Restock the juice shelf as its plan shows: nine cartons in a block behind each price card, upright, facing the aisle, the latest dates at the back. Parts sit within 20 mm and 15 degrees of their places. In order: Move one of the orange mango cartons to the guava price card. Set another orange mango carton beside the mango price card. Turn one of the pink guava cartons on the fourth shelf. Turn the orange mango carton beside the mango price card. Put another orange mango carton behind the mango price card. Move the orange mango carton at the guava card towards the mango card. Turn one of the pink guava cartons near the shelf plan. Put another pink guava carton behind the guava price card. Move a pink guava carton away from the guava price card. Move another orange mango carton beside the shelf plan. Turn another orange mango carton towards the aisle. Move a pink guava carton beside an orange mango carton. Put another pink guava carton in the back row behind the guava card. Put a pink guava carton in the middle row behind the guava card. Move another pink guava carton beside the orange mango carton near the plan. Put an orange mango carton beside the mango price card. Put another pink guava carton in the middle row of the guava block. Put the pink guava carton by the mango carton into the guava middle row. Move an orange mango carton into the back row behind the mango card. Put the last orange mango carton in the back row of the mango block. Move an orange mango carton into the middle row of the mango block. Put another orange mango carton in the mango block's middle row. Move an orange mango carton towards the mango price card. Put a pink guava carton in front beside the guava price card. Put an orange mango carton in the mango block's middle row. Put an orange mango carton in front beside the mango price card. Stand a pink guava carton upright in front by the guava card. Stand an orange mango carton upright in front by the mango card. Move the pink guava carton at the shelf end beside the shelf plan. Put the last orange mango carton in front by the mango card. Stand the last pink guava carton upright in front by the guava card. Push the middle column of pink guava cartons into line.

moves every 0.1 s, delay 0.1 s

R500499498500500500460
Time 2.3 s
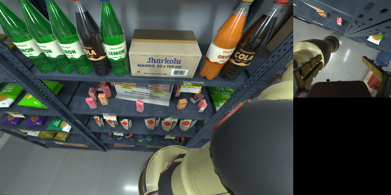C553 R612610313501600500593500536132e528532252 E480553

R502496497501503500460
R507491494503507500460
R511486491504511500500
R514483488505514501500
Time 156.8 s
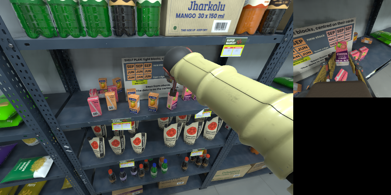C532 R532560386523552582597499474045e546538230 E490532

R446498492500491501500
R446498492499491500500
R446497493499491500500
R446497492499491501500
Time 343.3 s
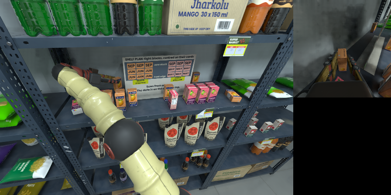C532 R446578418557544570578499437032e483569300 E490532

R502490498
R503482496501500500500
R505479491502499501500
R506482487502499500500
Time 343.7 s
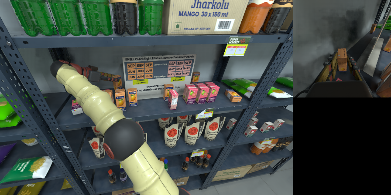C532 R446574417556543570578500438032e483569300 E490532

R505488490
hold
R501500500500500500500
hold
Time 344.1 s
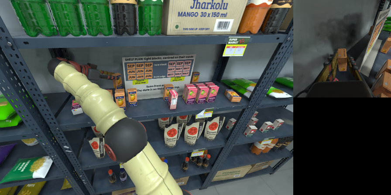C532 R447571415556543571579500438032e485566297 E490532

hold
hold
hold
hold
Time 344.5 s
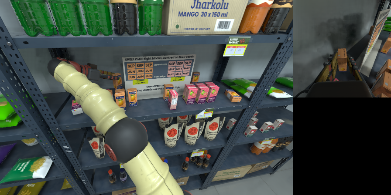C532 R447570415556542571579501438032e486565297 E490532

R504491489503498500500
R508482476505497501500
R510471462506496501500
R510467457506496501500
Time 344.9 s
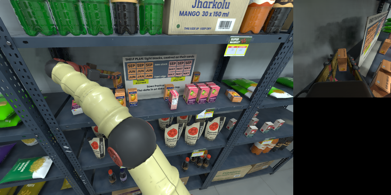C532 R449566408553538575581504441032e491559290 E490532

R508468460506498501500
R507471464505500500500
R512476470503502499500
R521480474501504499500
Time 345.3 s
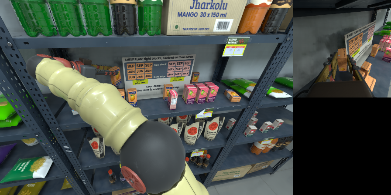C532 R452553392550532580583509444032e501549277 E490532

R532484477500505499500
R541489478499505499500
R548495480498506500500
R551500482496507500500
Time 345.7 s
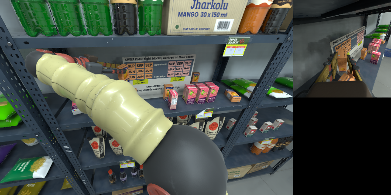C532 R466548382556531577579508439032e511543269 E490532

R550504484495507500500
R545508485496507500500
R539515486496507500500
R533522489495506501500
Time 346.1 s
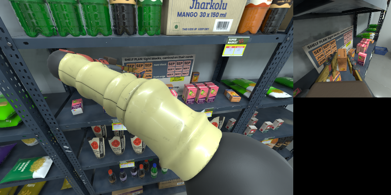C532 R486551376563535570573505432032e523540262 E490532

R528531491495506502500
R526537492495506502500
R521533493496505501500
R515523495497504501500
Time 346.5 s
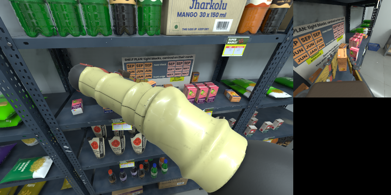C532 R498566372567541562567501426032e529539259 E490532

R507512496
hold
hold
hold
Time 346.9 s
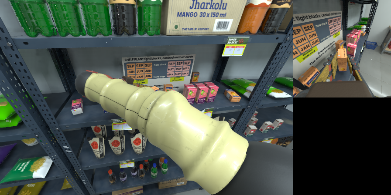C532 R500571371569543559565500424032e529539258 E490532

hold
R504507498499500500500
R505517497499501501500
R504518498
R503513498499501500516
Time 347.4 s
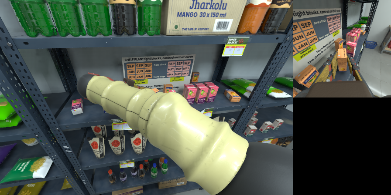C532 R501575371569544558565500424032e530539258 E490532

R502506498
R501501499
hold
hold
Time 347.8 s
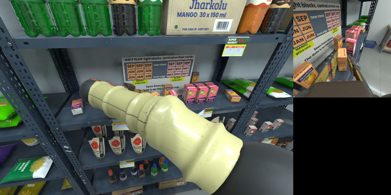C532 R502579371569544557564499423038e529540259 E490532

hold
hold
hold
R497496496
R492493493
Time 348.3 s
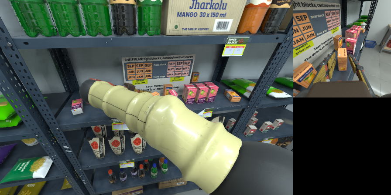C532 R502579371569544557564499423048e529540259 E490532

R490490492501501500500
R492488493501502500500
R496484497501503500500
R501481502502505500520
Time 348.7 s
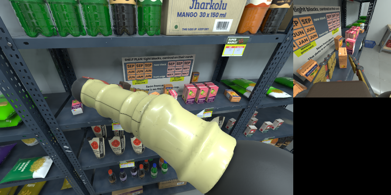C532 R497576368570543557563499422048e528540260 E490532

R506482507503508500500
R509485510502509500500
R513489514502509500500
R518494516502510500500
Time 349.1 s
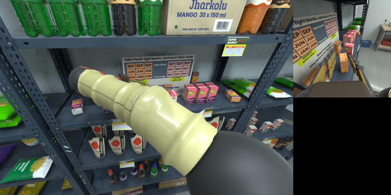C532 R499569371575542550555502416052e523541264 E490532

R523498514501510502500
R526499510500510503500
R528500503499511503500
R526502498498512503500
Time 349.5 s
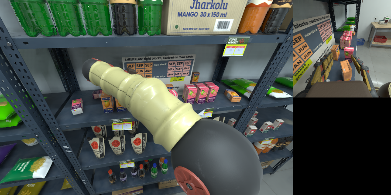C532 R508568377581544538541504409068e521542271 E490532

R520503497498510503500
R513504498498508502500
R507501498
hold
